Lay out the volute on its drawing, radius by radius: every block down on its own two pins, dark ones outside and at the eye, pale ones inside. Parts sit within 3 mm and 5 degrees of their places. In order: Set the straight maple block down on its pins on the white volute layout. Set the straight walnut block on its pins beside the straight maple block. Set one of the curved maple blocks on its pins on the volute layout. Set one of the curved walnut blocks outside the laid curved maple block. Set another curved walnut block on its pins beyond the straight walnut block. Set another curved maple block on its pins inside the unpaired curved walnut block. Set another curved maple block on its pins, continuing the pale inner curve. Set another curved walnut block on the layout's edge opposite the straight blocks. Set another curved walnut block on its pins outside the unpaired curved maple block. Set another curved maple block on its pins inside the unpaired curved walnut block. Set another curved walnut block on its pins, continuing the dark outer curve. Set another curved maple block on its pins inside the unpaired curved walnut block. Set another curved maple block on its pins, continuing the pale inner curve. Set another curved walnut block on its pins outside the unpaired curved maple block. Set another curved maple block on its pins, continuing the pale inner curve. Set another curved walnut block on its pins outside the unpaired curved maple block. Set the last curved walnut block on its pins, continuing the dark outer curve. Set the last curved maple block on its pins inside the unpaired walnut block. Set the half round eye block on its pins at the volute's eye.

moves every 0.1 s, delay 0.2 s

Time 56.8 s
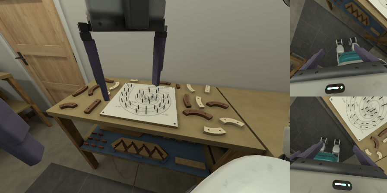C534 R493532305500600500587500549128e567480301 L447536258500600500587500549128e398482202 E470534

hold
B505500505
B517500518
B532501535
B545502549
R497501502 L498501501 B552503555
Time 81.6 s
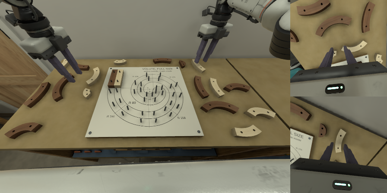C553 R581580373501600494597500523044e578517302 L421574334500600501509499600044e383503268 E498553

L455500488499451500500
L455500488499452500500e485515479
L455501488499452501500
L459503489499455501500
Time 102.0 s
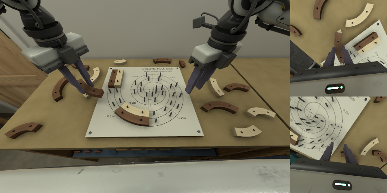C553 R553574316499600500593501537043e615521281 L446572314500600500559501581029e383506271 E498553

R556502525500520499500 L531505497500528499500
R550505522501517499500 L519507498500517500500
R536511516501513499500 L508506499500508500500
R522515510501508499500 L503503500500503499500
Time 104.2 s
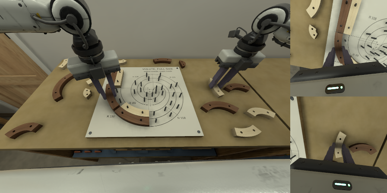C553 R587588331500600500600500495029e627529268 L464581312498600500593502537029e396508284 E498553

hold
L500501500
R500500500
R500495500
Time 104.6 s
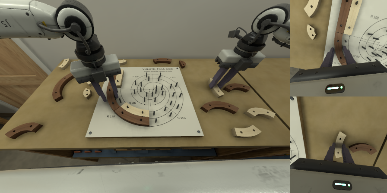C553 R587588331500600500600500495028e627529268 L464584312498600500593502537039e396509285 E498553

R500488500 L500499500
R499473500 L500493500
R496463500 L500487500
R487467498500498500500 L500480500500499500500
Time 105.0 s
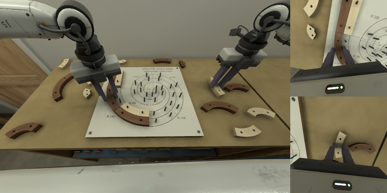C553 R587586331500600500600500495028e627529268 L464584312498600500593502537035e396509284 E498553

R475477496500497499500e491487511 L499476501500498500509e500488494
R461488494500496499500 L493483505501494500500e498490493
R450496493500494500500 L486494511501488500500
R442500492500494501500 L475499519502478499500
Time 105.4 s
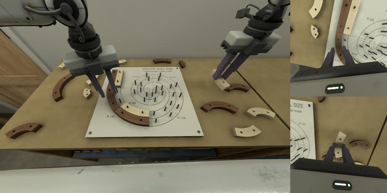C553 R581572330500600500600500497028e624524271 L464576313499600500592501538035e396505283 E498553

R439500492500494501500 L466500527504469499500
R438500491500493501500 L459500532504462499500
R439500491499493501500e465491527 L455500535504458498500e486502487
R439500491499493501500 L453500537505458498500
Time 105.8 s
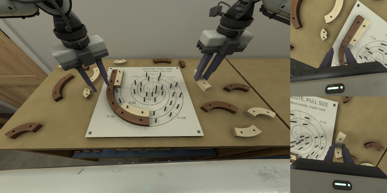C553 R557571327501600501600499506028e614521282 L454574321499600503575499566044e390506279 E498553

R439500491500493501500 L453500537505458497500
R439500491501494500500 L453501536505457496500
R439500492500494500500 L453500536505457496500
R439500492500493501500 L453500537505458495500
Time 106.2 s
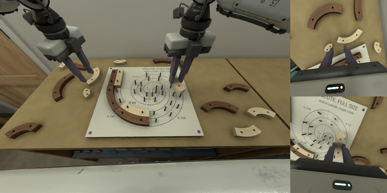C553 R529571323500600500599500517028e597517294 L433574337500600509520492598044e385508274 E498553

R439500491500493501500e449494511 L454500537505458494500e501502503
R439500491500494501500e447493507 L453500537505458494500
R440500492501494501500 L454499537505458493500
R445501492501494501500 L454500537505458493500
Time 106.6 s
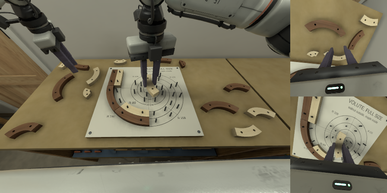C553 R502571319501600500596499527028e574515302 L413574354500599515455487588044e384510274 E498553

R451502493500494501500 L456500537505459493500
R465505496500496501500 L462502532505464493500
R479507497500498501500 L467504528504470493500
R489506499 L474508523503476495500
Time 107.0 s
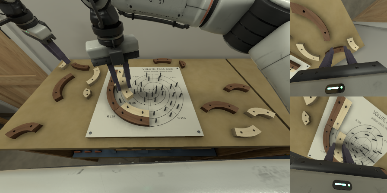C553 R477572316501600500593499536028e550514303 L392574370500598521409491542044e389513281 E498553

R496504500 L483513517503483497500
L491513511502490498500
R500500500501499500500 L496509505
R500500500 L500505503
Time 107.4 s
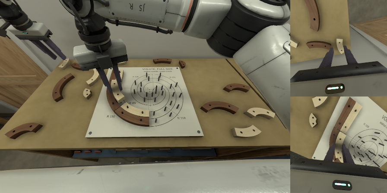C553 R471574315500600500593500537028e544516302 L380578379500597525400499504044e399520290 E498553

R500500500500500500500 L500502501
hold
hold
hold
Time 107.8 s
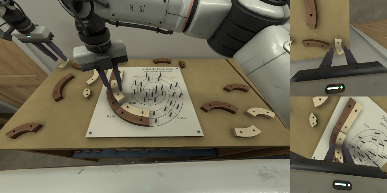C553 R471574315500600500592500538028e544516302 L379581381500597526400500501044e402522292 E498553

R501501499 L499504501
R501503499 L500509501
R500505500 L501513501501500499500
R500505501 L500514500
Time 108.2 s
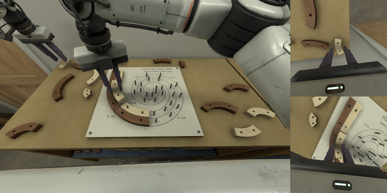C553 R471575315500600500593500538028e545516302 L379582381500597526400500501044e402523293 E498553

R500506500 L499513500
R501508500 L500510501500500500473
R501509500 L500505500
R500509500 L500502500
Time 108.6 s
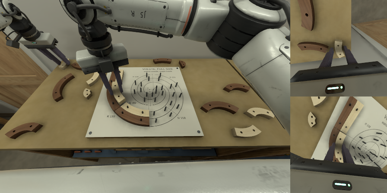C553 R471577315500600500593500538028e545517302 L379588381501596526400500501044e399525291 E498553

R500507500
R500505500499500500510
R500504500499500500505
hold
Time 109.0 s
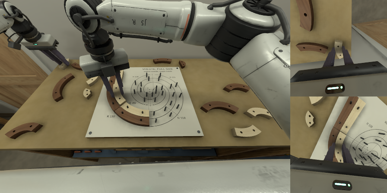C553 R471581315500600500593500538028e545519303 L379589381501596527400501501028e399525291 E498553

hold
L500499500
L500495500
R500499500 L500487500
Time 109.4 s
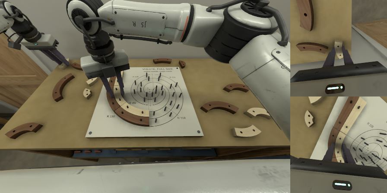C553 R471582315500600499593500538033e545520303 L379589381501596526400501501028e399525291 E498553

R500495500 L502473499
R500489500 L504463497500501500500
R500483500 L511468493500503500500
R500480500500501500505 L519478489500505500500
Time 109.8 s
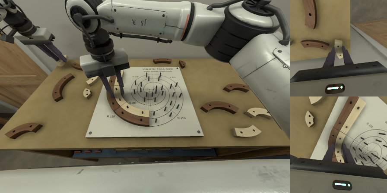C553 R471580315500600499593500538033e545519303 L379580381501596527400501501028e400523291 E498553

R503485504501504500500 L526488484500507500500
R507493509501507500500 L533496479499509500500
R510498513501509500500 L538500476499510500500e479490476
R518499524502518501500 L546501471499512499500e481491476
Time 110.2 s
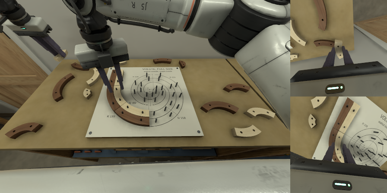C553 R472573317500600500594500534033e545515302 L388571375502596527400500510028e392515284 E498553

R528499537503528502500 L555501465499514499500e483493477
R537500548503535502500 L559500463499515499500e488494483
R541501553504539503500 L560500464499516499500
R541500554504540504500 L560501464499516499500
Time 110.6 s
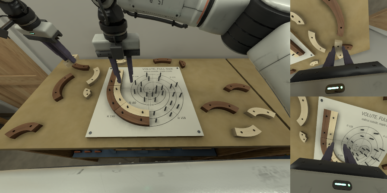C553 R482573329499600504600501501038e552515303 L410571361507596526404499528028e383510273 E498553

R541500554504540504500 L560500463499515499500
R541500554503540504500 L559500463499515500500
R541500554503540505500 L559501463499516500500e508490505
R541500554504540506500 L560500464499516499500e512488508
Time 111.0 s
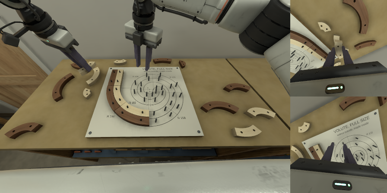C553 R501573353497599510582508443038e563515303 L435571345513596524413499549028e381509269 E498553

R541500554504539507500 L560500464499516499500
R538503550503536507500 L560500464499516500500
R533506545503533506500 L560500464499515499500
R524510534503524505500 L559501463499515499500e528487518
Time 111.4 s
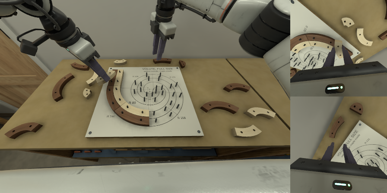C553 R520573377495599516533517407038e565517304 L461571328517597520427499569028e386504273 E498553

R515514522502515503500 L558500463499516499500e533486519
R507513512502508501500 L559499464500515499500e538487520
R501508505 L558500464500515499500e542489520
R500504502 L555502466500514500500e543492518
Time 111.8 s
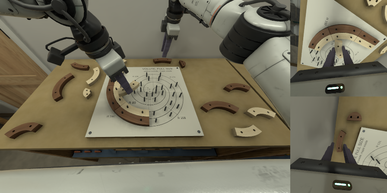C553 R530578389495598520500520402038e556521305 L487571312521597514445500584028e398498281 E498553

L549503470499513500500e541493514
R499500500500500500500 L536504478499510499500e531498510
L523506486500506499500
L512506493
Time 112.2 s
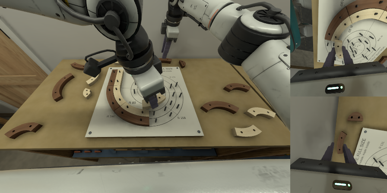C553 R530579390495598521499521402038e556523305 L509572297523597509463500593028e418493288 E498553

L504504498500501499500
hold
hold
L500500501
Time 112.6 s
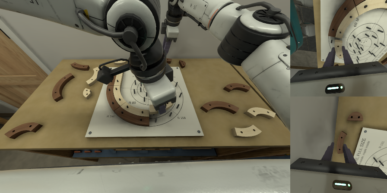C553 R530579390495598521499521402038e556523305 L514575294524597509467500594028e424494290 E498553

hold
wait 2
R499505500 L500501500
R499510499 L501503500500501499500
R500515499 L501505500
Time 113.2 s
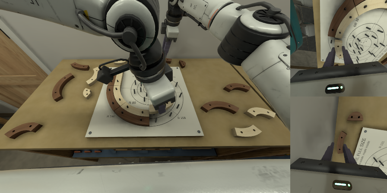C553 R530579390495598521499521402038e556523305 L514575294524597509467500594028e424494290 E498553

R500517500 L500506500
R500515500 L500507500
R500511500500500500478 L500508500
R500507500 L500511500
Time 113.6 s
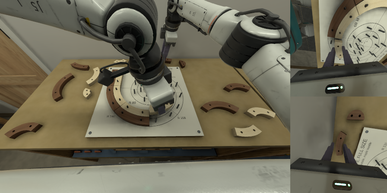C553 R529585390495598521499521402038e558525305 L514577295525596508468500595028e423495291 E498553

L500514500
R501501501 L500512500
L499508500500500500510
L499505501500500501506
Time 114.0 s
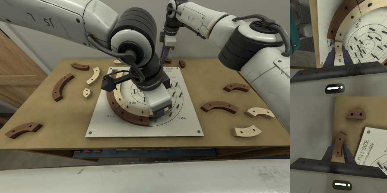C553 R529588390495598521499521402031e559527305 L514581294525596508468500595028e424497292 E498553

L500502501
L500501500500500500500
R500502500
R500497500 L500500501
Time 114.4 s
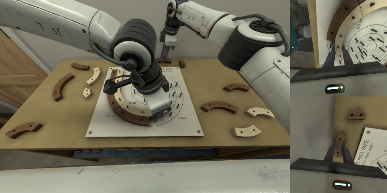C553 R529588390495598521499521402029e559527306 L514584295525596508468500595036e425498293 E498553

R500489500 L500499501
R500474499 L500494500
R500463495500502500500 L500487500
R501467487500509500500 L500481500
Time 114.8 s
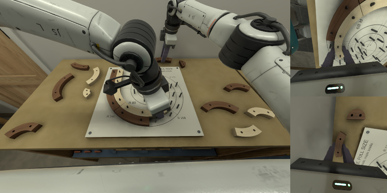C553 R530586390495598521499521402029e559526305 L514584294525596508468500595034e425498293 E498553

R502478479500515500500 L499477500500500500509
R504488471499520501500 L496482502
R505495463499525501500 L492492506500501501500
R505500458499528500500e533487491 L489498509500502502500
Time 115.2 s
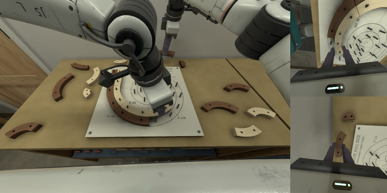C553 R530573384498598522487522403029e566518304 L513576295525596509468500595034e423495291 E498553

R505501450499534500500 L479500515500503502500
R506500442499539500500 L467500522501505503500
R506500437499543500500 L457500529501507504500e469510492
R507501434498546500500 L451500535501508505500e468511490
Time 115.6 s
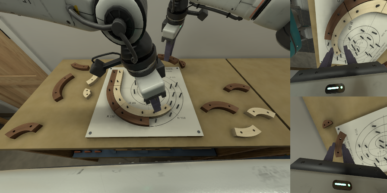C553 R532572366507597521447522418029e581513300 L508574299523597508471499596043e417497290 E498553

R507501432498546500500 L448500537500508505500e470513490
R507500432499546500500 L447500537500508505500e474512491
R507500435499545500500 L447500538501508506500
R507502440498541500500 L447501538501508506500
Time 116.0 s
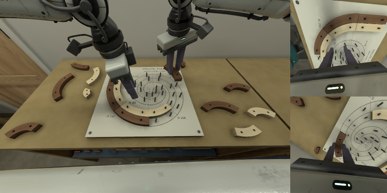C553 R534571337518598513407521469029e590508295 L487574314518598506482497598043e403502286 E498553

R505505453498533500500 L447501538500509505500
R502507469498523500500 L446500538500509505500
R501506483499513500500e503498497 L446500538501508506500
R500504493e502498498 L447500538501508506500e500503501
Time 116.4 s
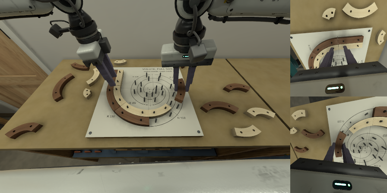C553 R537573312522598500406521527029e595505291 L464574331512599504495496600043e395508283 E498553

R500502498e501500499 L448499538500509505500e503503504
L448499539500509505500e508504508
L447500539500508506500
L447500539500509506500
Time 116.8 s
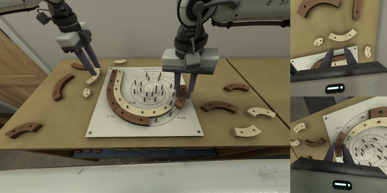C553 R537574307522598497410521538029e596505291 L440574348506600503509497600043e394510284 E498553

L453501536500508505500
L462503530501506504500
L468504525501506504500
L475509520501505504500
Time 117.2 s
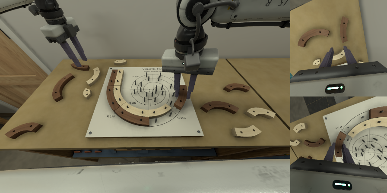C553 R537575307522598497410521538029e596505291 L417574364499600501521499598043e402514290 E498553

L484514515500503503500
L492512509
L498507505
L499503502
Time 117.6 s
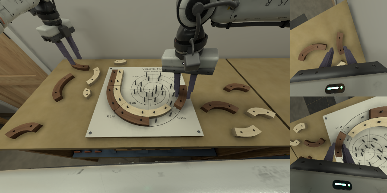C553 R537575307522598497410521537029e596505291 L406579373496600501528500596043e415520298 E498553

hold
hold
hold
hold
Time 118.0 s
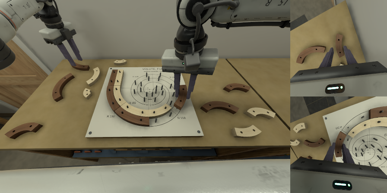C553 R537575307522598497410521537029e596505291 L405581373495600501528501596043e417521299 E498553

R500501500501500503500 L501504501
R499501500501500506500 L501508501501500500500
R499501500501500506500 L501512501
R500501500502500505500 L500513501
R500501500501500504500 L500513501
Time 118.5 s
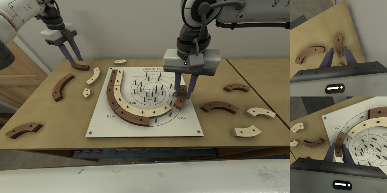C553 R537575307517599498409517538029e598506290 L405582374495600502528500596043e415522298 E498553

R500502500 L500509500500500500473
R500503500 L500505500
R500505500 L500503500
R500506500
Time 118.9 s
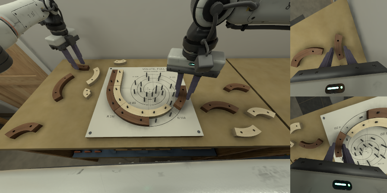C553 R537576307512599500408511538029e602507288 L405587374495600502528500596043e413524298 E498553

R500508500
R500511500
R500514500
R500512500
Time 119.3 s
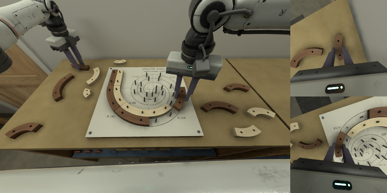C553 R537578307512599500408511538029e602508288 L405588374495600502528500596028e413524298 E498553

R500508500500500500510 L500499500
R500505500500500500506 L500494500
L501487500
L502474499
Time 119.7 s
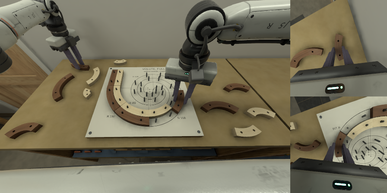C553 R537583307512599499408511538029e602511289 L405588374495600502528500596028e413524298 E498553

L504464497
L512466491500498500500
L521477485500496500500
R500495500 L529489478500495500500
